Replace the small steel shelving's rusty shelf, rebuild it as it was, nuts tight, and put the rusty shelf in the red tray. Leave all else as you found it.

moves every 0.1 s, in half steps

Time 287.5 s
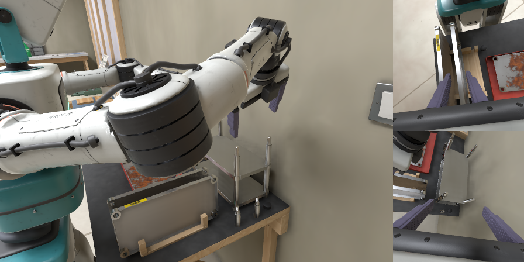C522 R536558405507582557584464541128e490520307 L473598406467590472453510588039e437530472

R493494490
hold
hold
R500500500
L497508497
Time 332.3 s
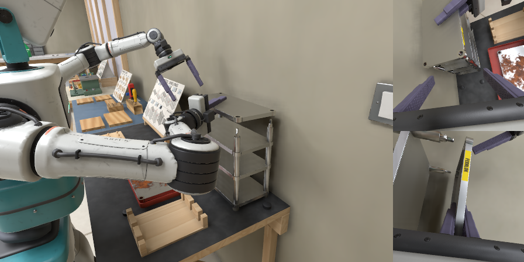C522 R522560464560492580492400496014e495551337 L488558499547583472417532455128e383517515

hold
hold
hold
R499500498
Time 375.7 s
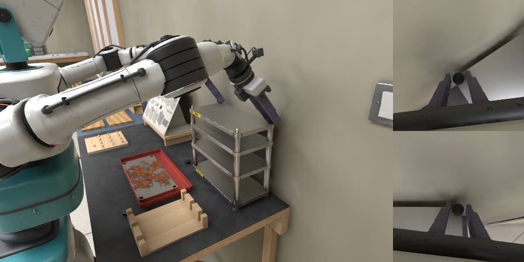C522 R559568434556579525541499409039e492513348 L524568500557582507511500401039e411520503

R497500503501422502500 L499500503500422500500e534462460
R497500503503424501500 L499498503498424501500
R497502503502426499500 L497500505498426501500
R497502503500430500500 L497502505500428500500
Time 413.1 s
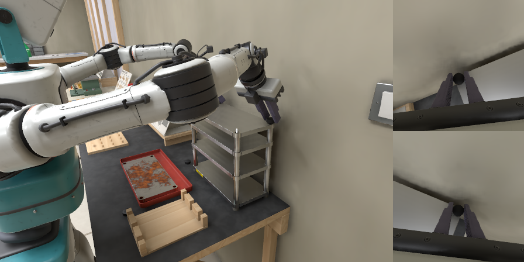C522 R559568435545579542568500427028e495520339 L524568500556582514523500403029e412518502

R507502502
R504502505500510500500
R501502504
R496500501500508500500
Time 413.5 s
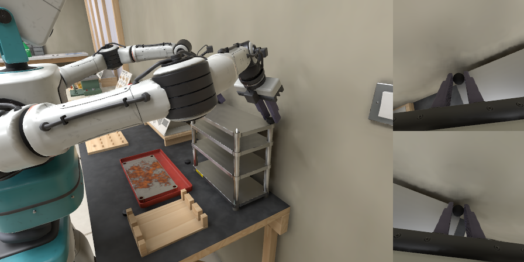C522 R559568435546579540566500425028e495519341 L524568500556582514523501403029e412518501

R493498498
R494498494500506500500
R495496491500508500500
R499498496
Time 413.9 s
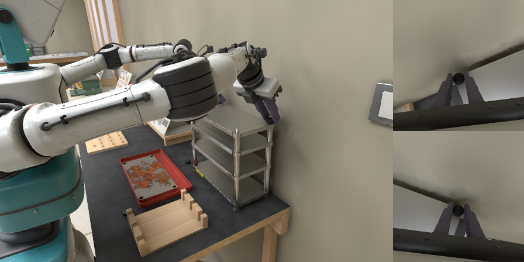C522 R559568434547579540564500423028e495519340 L524568500556582514523500403029e412518501

R503500501500516500500
R504500499500542500500
R503500497500554500500
R501500497500534500500
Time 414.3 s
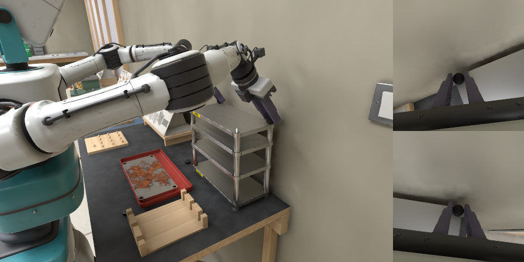C522 R559568434555579527544500410030e493517346 L524568500556582514523500403029e412518501

Re495490512
hold
hold
R500500500500502500510 L500500500498502501510
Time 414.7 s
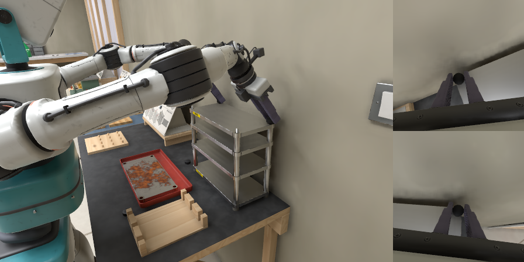C522 R559568434556579525541500409029e493516348 L524568500556582514523500403029e412518501

hold
L499500498500502500500
hold
hold
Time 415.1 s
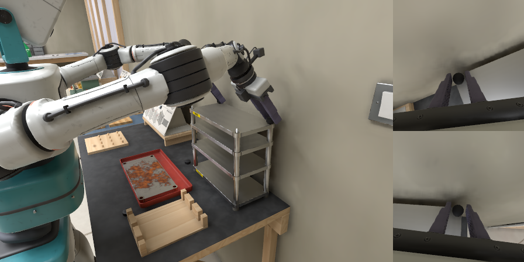C522 R559568434556579525540500409039e493516348 L524568500556582514523500403039e412518501

hold
R500496500 L501496502
R500486500 L501486502
R498478501 L500478500
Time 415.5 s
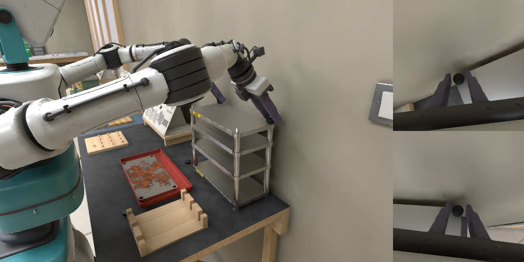C522 R559567434556579525540500408039e493515348 L524567500556582513522500403039e412518501

R498476501 L499476498
R489472499494492500500 L496478499501504502500
R461460497477474501500 L489480504502518508500
R430460497467460502500 L475486508504528511500
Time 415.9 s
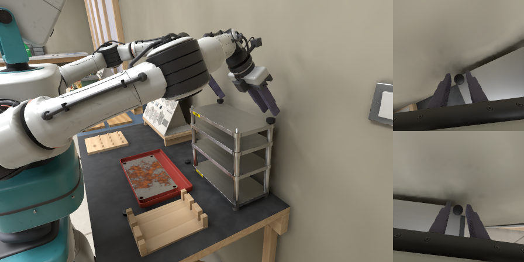C522 R556560434554581524548493413039e491512348 L523562500555583510516502401039e412516501

R406476496466456500500e490464488 L459496515506532513500
R396498490469458501500e492470481 L447510519506532513500
R392514490471462503500e495480483 L439524519506530513500
R393524492476464503500e496488489 L435536520507530515500
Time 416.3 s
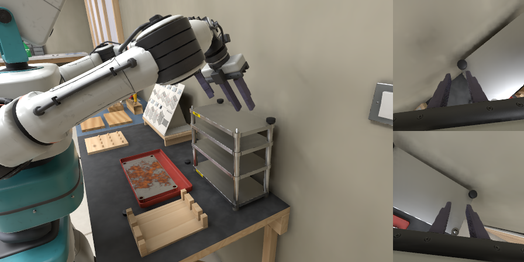C522 R533558432547586520573475436039e490505345 L512564504548588502492507401039e405518506

R395528491478464503500e497490490 L434546518509530514500
R396532488478464503500e497492497 L435556514509530514500
R396536488478466505500 L440566508507530515500
R398542490479466507500 L447574504507530517500e477520513
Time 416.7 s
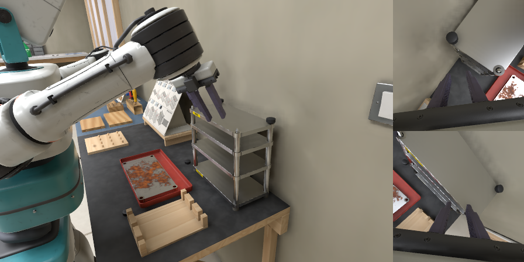C522 R510564430540590517587468463039e489503344 L498576507539592497468511406039e397522511

R400546489481466506500 L452578500509530516500e482518510
R400548487483468505500 L459582496509530514500e490522507
R402550489483468505500 L464586492507530515500
R406554487483466505500 L470588491507530517500
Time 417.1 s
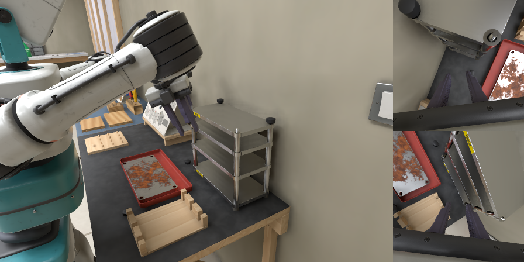C522 R488575428534593514594467491039e489504347 L488594506527596496446512417039e395527513

R408558487485466507500e499514530 L477590486507530517500
R410560486485468507500e497512532 L483590484509528514500
R412564486485468507500e497518539 L487590485509528514500
R412566487486468509500e498526540 L490592487507530515500
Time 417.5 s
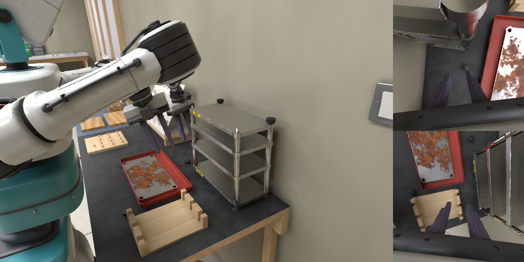C522 R468588425527596511594472519039e488508355 L484614503514599497427509432039e400534511

R416568486488470508500e497532543 L492592488505530515500
R420572485488470510500e495536544 L495584489507528515500
R424576484490472509500 L496572493506524513500
R428578483493480511500 L497554497504518511500
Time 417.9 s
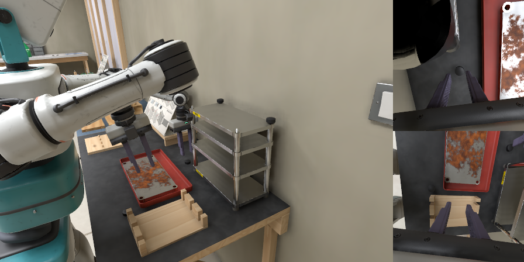C522 R450604422518598508588480542039e487515365 L482633501502600499414502450039e409543506

R431582482493490513500 L500526500
R438586484494498514500
R445590484494500514500
R453588485494500514500
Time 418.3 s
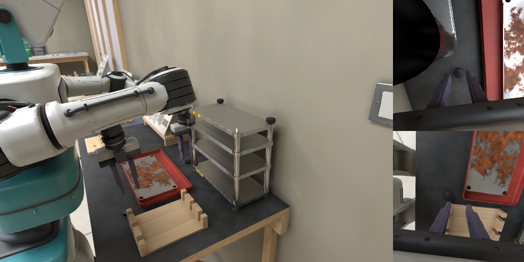C522 R436624418508600503588491547039e486529373 L482637501500600500412500453039e411545504

R467576487494500514500e499554509
R482556491495500512500e500538500
R492528496e501520497
Re500504500
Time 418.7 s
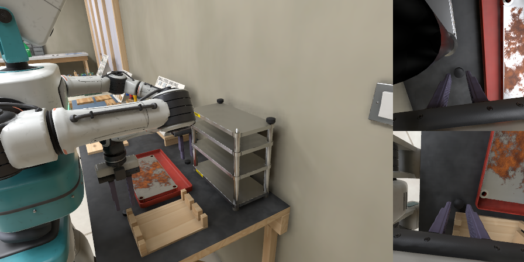C522 R431636416500600499588500547039e485538375 L482636501500600500412500453039e411544504

hold
hold
hold
hold
